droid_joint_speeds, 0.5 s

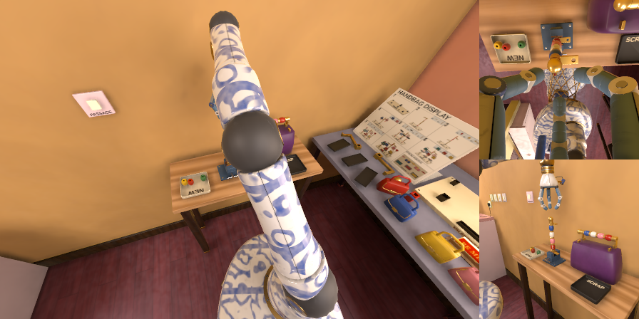R joints -46 33 -48 58 24 98 114, 531 182 311, 0 1 -100, -29 -96 -1, 41, tips 0 -28 146, 25 14 147, -24 14 146. Torso joints 454. Camera 18 150 675, 66 -1 -76, -1 -100 0

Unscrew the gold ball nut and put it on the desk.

[-0.08, 0.06, -0.11, 0.08, 0.08, -0.07, 0.20, 0.71, 0.000, 0.000, 0.000, 0.000, 0.000, 0.000, 0.000, 0.000, 0.000, 0.000]
